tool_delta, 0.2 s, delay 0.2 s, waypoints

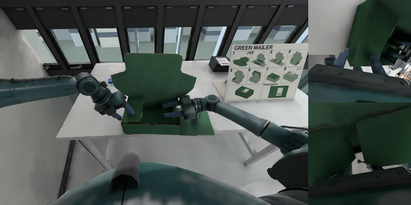R 55 440 372, -98 17 -6, 6 0 -100, 47. L -125 430 335, 42 90 10, 90 -43 7, 59. Base. Head -10 46. Camera 516, 0 72 69, 100 0 0

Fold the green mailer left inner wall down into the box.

R506501501500500501500 L516484539546509504491 B500500500
